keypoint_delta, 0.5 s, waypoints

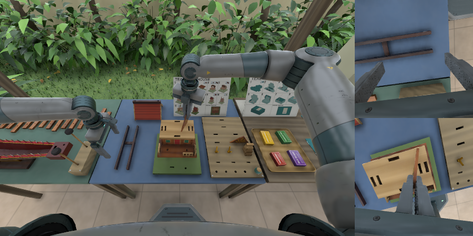R 47 489 421, 0 100 0, 91 0 -42, 5. L -332 589 321, 0 100 0, -1 0 -100, 128. Base. Head 0 50. Camera 1551, 0 77 64, 100 0 0

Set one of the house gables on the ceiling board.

R397504496502500491497500510 L500500500 B500500500
